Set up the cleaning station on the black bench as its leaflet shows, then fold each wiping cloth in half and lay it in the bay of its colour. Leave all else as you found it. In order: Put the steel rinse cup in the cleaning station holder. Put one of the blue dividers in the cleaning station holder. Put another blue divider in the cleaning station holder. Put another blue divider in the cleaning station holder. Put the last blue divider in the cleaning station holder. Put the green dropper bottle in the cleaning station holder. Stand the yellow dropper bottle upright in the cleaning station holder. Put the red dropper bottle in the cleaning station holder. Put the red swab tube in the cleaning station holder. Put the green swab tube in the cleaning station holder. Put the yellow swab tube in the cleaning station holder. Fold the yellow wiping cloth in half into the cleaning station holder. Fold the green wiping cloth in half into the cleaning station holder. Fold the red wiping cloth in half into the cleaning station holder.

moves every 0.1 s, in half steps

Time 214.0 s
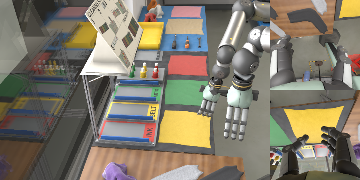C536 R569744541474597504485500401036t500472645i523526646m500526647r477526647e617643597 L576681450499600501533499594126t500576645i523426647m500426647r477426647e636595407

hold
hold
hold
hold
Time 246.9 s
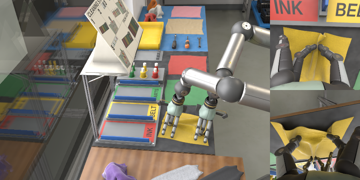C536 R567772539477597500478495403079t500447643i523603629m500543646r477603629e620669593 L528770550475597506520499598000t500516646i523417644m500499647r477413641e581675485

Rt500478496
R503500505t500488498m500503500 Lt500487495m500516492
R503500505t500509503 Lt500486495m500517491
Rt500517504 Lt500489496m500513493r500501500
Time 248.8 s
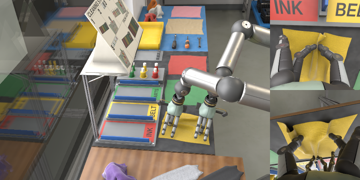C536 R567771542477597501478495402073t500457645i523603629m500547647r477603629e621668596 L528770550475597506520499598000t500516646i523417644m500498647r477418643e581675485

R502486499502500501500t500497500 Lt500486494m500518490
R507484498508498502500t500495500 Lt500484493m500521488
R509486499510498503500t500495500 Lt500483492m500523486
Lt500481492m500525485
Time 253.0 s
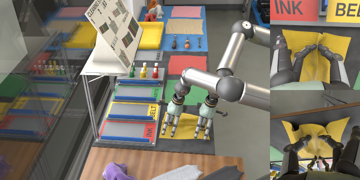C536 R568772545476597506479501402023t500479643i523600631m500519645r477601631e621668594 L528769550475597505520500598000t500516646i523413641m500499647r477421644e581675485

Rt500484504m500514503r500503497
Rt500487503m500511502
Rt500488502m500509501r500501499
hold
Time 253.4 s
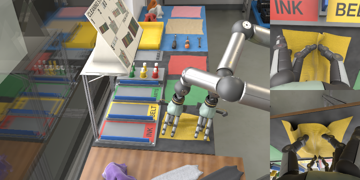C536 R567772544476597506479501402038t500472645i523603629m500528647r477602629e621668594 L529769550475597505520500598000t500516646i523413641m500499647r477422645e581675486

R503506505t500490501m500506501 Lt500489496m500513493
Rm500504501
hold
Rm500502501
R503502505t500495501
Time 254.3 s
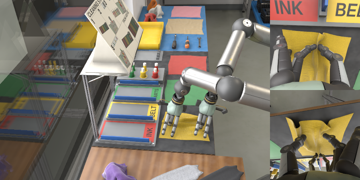C536 R567768547476597505479500402046t500466646i523603629m500530648r477603629e622666598 L528769550475597505520500598000t500516646i523413641m500498647r477422645e581675486

R486478560484500505500
R484494566482500505500
R489514551486500504500m500499500
R496524528493500502500m500499500
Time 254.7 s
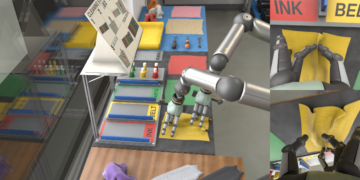C536 R564767559472596493480487403038t500471645i523603629m500527647r477603629e628667614 L528769550475597505520500598000t500516646i523413641m500498647r477422645e581675486

R501524511498500501500e499516510
R501516502e498508501
R502508501
hold
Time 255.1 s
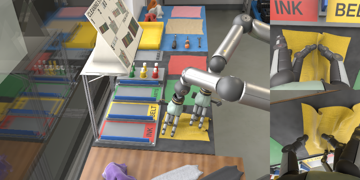C536 R564771560472596492480486403037t500472645i523603629m500526647r477603629e628669616 L528769550475597505520500598000t500516646i523413641m500498647r477422645e581674486

hold
R500496494
R499494491
R499494491
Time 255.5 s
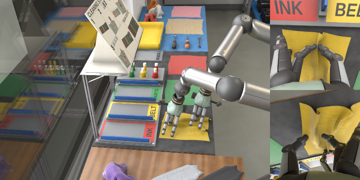C536 R563770559472596492480486403037t500472645i523603629m500526647r477603629e628669615 L528769550475597505520500598000t500516646i523413641m500498647r477422645e581674486

R499496491
R500500494
R502504499
hold
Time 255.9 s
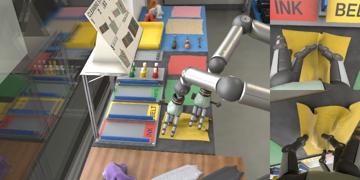C536 R563771558472596492480486403037t500472645i523603629m500526647r477603629e627670614 L528769550475597505520500598000t500516646i523413641m500498647r477422645e581674486

hold
hold
R502500499
R502502499
hold
R502504499
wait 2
R501502502
R500502508
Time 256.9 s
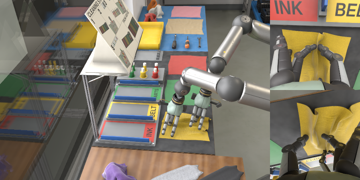C536 R563771559472596493480487403036t500473645i523603629m500526647r477603629e627670614 L528769550475597505520500598000t500516646i523413641m500498647r477422645e581675486

R498502514
R497502516t500499500
R499502518 Lt500488495m500516492
R499502518t500497501 Lt500489496m500514493
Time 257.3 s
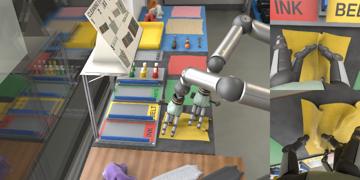C536 R562771561472596492480486403034t500475644i523603629m500526647r477603629e628670616 L528769550475597505520500598000t500516646i523413641m500498647r477422645e581675486

R497502516
R497502516t500496501
R499502518t500495501
R498502520t500494501
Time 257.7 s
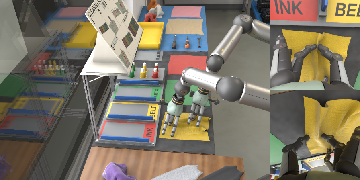C536 R562771564472596492480486403033t500475644i523603629m500526647r477603629e629670618 L528769550475597505520500598000t500516646i523413641m500498647r477422645e581675486

R499502518
R497504518t500493502
R497504518
R498502520t500493502
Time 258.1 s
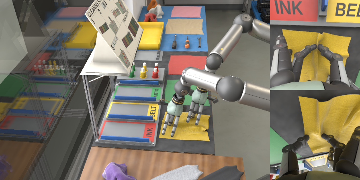C536 R561771568472596492480486403034t500474644i523603629m500526647r477603629e629671620 L529769550475597505520500598000t500516646i523413641m500498647r477422645e581675486

R498504520
R499504518t500492502
R500504515
Lm500515493
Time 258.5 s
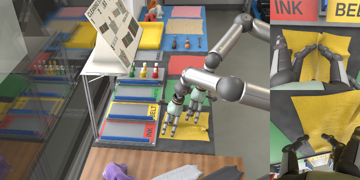C536 R560771571472596492480486403035t500474645i523603629m500526647r477603629e630671621 L528769550475597505520500598000t500516646i523413641m500498647r477422645e581675486

Rt500491502 Lm500514493
hold
hold
Re499500498
Rt500490502e499486489
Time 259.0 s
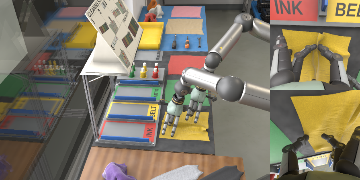C536 R560771571472596492480486403035t500474645i523603629m500526647r477603629e630670621 L528769550475597505520500598000t500516646i523413641m500498647r477422645e581675486

Re500478485
R501500504t500488501m500502500
R501490502t500484501m500505500
R504480493t500481500m500508500
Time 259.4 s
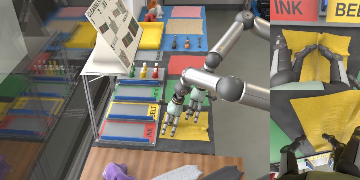C536 R560770571472596492479486403049t500463646i523603629m500529647r477603629e631667619 L528769550475597505520500598000t500516646i523413641m500498647r477422645e581675486

R510470468504500499500t500486499m500510500
R516470442507498498500t500495499m500510500
R520478422509498497500t500501500
R521486410514500496500t500503500
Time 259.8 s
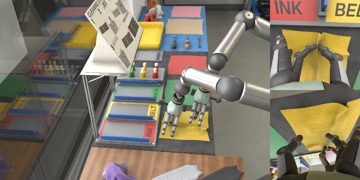C536 R563765558474597498480492402066t500455645i523603629m500539647r477603629e628663611 L528769550475597505520500598000t500516646i523413641m500498647r477422645e581675486

R521494404516500495500m500502500e467490389
R517500409516500495500e472496387
R511508424516500496500e479508399
R507516444511500497500e485516420
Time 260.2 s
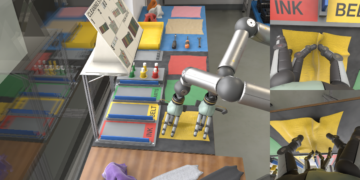C536 R566766540477597510480505402066t500457645i523603629m500540647r477603629e622662588 L528769550475597505520500598000t500516646i523413641m500498647r477423645e581674486

R506522468506500500500
R502524492
R502520501500500500500
R502512501
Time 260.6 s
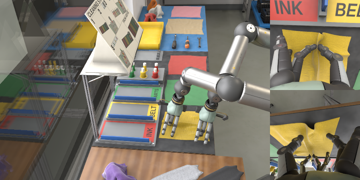C536 R566770537478597512480507402066t500457645i523603629m500540647r477603629e620665581 L528769550475597505520500598000t500516646i523413641m500498647r477422645e581675486

R502504501
hold
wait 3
R502500501
hold
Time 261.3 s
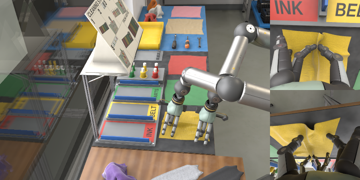C536 R566771537478597511480507402066t500457645i523603629m500540647r477603629e620666581 L528769550475597505520500598000t500516646i523413641m500498647r477423645e581675486

R502502501
hold
R503502497
R500502492m500501500
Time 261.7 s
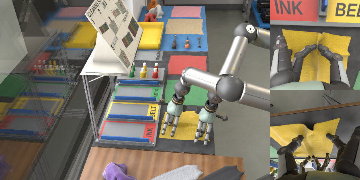C536 R566771537478597511480507402065t500457645i523603629m500539646r477603629e620666581 L528769550475597505520500598000t500516646i523413641m500498647r477423645e581675486

R500502487
R500500485
R500500485m500505501
R500502485
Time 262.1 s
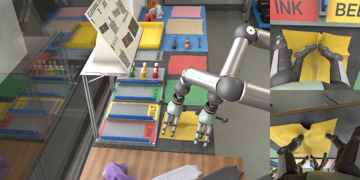C536 R565771534478597511480507402063t500457645i523603629m500538646r477603629e620667579 L528769550475597505520500598000t500516646i523413641m500498647r477422645e581675486

R500502485m500506501
R500502485
R501502490m500509501
Rm500510501
